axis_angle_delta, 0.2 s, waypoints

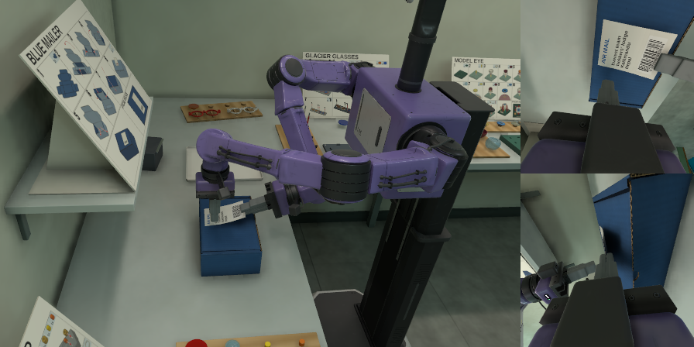R 474 62 930, 94 -1 -35, -35 0 -94, 0. L 563 116 956, 0 0 -100, -100 2 0, 0. Base. Camera 626 988 1661, -17 -82 -54, -99 15 8

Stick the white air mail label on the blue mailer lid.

right position: -0.5 0.1 -1.2; rotation: 0.42 -0.68 -0.60 0.2; gripper: 1.0
left position: -0.3 -5.3 -1.3; rotation: -0.31 -0.76 0.57 0.2
base: 0.0 0.0 0.0
